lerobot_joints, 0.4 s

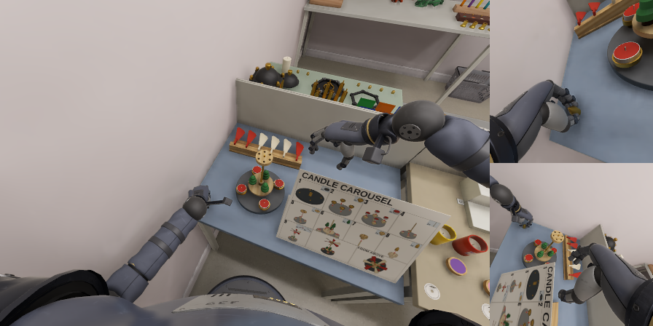R joints 58 62 -64 119 74 -58 3, 479 -183 1117, 0 0 -100, 64 77 0, 65, tips 14 6 124, 24 87 125, 6 86 125, -10 40 66, -21 39 59. L joints -2 15 -26 88 -16 -53 52, 455 196 782, 0 0 -100, -96 -27 0, 11, tips 15 -34 124, 24 -60 125, 6 -59 125, -10 -40 63, -21 -39 57. Torso joints 875. Base. Head 6 55. Camera 122 7 1575, 57 6 -82, 10 -100 0
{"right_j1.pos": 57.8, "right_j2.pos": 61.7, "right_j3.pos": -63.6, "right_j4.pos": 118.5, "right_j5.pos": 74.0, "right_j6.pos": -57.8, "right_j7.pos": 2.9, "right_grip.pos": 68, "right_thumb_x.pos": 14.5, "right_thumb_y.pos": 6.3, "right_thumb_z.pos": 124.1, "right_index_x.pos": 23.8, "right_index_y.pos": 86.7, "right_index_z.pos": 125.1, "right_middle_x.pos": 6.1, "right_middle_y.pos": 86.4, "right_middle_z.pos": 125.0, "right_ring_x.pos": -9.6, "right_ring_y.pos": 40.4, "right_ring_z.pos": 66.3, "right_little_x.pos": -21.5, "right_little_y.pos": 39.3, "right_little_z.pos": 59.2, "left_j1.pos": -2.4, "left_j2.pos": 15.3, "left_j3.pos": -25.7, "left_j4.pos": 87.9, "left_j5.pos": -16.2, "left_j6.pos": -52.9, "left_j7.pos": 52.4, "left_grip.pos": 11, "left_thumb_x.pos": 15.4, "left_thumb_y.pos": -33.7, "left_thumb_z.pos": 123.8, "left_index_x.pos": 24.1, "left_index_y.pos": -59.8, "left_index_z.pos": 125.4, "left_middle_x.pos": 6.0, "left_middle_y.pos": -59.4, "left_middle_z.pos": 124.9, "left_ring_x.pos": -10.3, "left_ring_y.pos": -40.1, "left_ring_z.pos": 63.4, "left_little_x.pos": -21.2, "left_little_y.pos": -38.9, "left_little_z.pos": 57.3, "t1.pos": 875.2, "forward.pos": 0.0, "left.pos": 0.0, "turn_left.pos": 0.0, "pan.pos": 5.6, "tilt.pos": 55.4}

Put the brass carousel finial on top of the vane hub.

{"right_j1.pos": 57.9, "right_j2.pos": 61.8, "right_j3.pos": -63.5, "right_j4.pos": 118.5, "right_j5.pos": 74.2, "right_j6.pos": -57.9, "right_j7.pos": 2.9, "right_grip.pos": 69, "right_thumb_x.pos": 14.5, "right_thumb_y.pos": 6.1, "right_thumb_z.pos": 124.1, "right_index_x.pos": 23.8, "right_index_y.pos": 86.8, "right_index_z.pos": 125.1, "right_middle_x.pos": 6.1, "right_middle_y.pos": 86.3, "right_middle_z.pos": 125.0, "right_ring_x.pos": -9.6, "right_ring_y.pos": 40.4, "right_ring_z.pos": 65.5, "right_little_x.pos": -21.0, "right_little_y.pos": 39.1, "right_little_z.pos": 59.2, "left_j1.pos": -2.7, "left_j2.pos": 14.5, "left_j3.pos": -27.1, "left_j4.pos": 99.2, "left_j5.pos": -16.0, "left_j6.pos": -64.3, "left_j7.pos": 50.2, "left_grip.pos": 0, "left_thumb_x.pos": 19.4, "left_thumb_y.pos": -64.7, "left_thumb_z.pos": 109.8, "left_index_x.pos": 21.1, "left_index_y.pos": -41.8, "left_index_z.pos": 118.4, "left_middle_x.pos": 5.0, "left_middle_y.pos": -43.4, "left_middle_z.pos": 116.9, "left_ring_x.pos": -10.2, "left_ring_y.pos": -40.0, "left_ring_z.pos": 58.8, "left_little_x.pos": -20.2, "left_little_y.pos": -39.9, "left_little_z.pos": 54.3, "t1.pos": 874.2, "forward.pos": -0.1, "left.pos": 0.0, "turn_left.pos": 0.0, "pan.pos": 5.5, "tilt.pos": 55.4}
